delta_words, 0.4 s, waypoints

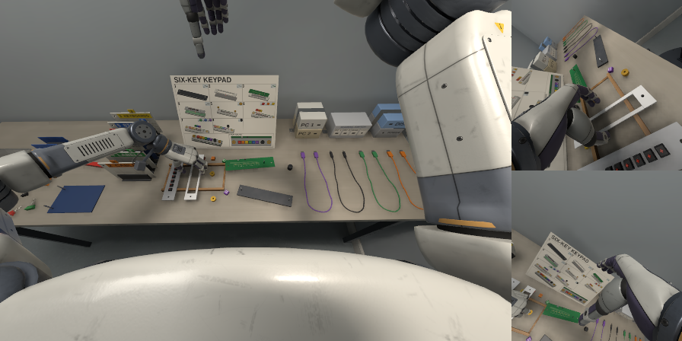R -113 167 450, 0 100 0, 0 0 100, 96, tips 15 -12 123, 21 106 124, 4 106 125, -13 107 122, -28 104 102. L -252 581 361, 0 100 0, -100 0 -1, 61, tips 15 -9 124, 24 -85 125, 7 -85 125, -10 -40 66, -22 -39 60. Base. Head 0 58. Camera 629, 0 85 53, 100 0 0

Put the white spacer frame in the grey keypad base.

R up 1 L left 2 down 26 near 2 tipaway 0t500500500i500500500m500500500r500500500l500500500 B500500500 E504499
